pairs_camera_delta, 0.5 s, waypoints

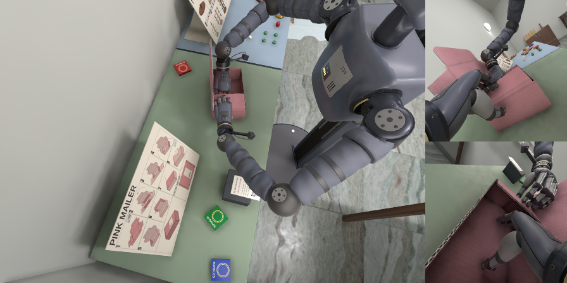R 62 -230 1136, -2 41 91, 5 91 -41, 96, tips 15 -12 122, 21 106 124, 4 109 125, -13 107 122, -28 104 103. L 59 -152 1026, -3 -29 96, 3 96 29, 48, tips 15 -15 124, 21 -78 125, 4 -78 125, -12 -79 122, -28 -81 109. Base. Camera 973, 1 -39 -92

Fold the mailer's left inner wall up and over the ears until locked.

R: position x=+0 y=-1 z=+17 rotation rx=+1.6 ry=+0.8 rz=-0.2 grip=-7 thumb thumb_x=+0 thumb_y=+4 thumb_z=+1 index index_x=+0 index_y=+0 index_z=+0 middle middle_x=+0 middle_y=-24 middle_z=+3 ring ring_x=+0 ring_y=+0 ring_z=+0 little little_x=+0 little_y=+1 little_z=-1 | L: position x=-2 y=+3 z=+13 rotation rx=-12.6 ry=+0.5 rz=-0.3 grip=-21 thumb thumb_x=+1 thumb_y=-17 thumb_z=-2 index index_x=+0 index_y=+8 index_z=-1 middle middle_x=+0 middle_y=+4 middle_z=-1 ring ring_x=+0 ring_y=+2 ring_z=+0 little little_x=+0 little_y=+2 little_z=+0 | base forward=+0 left=+0 turn_left=+0.0
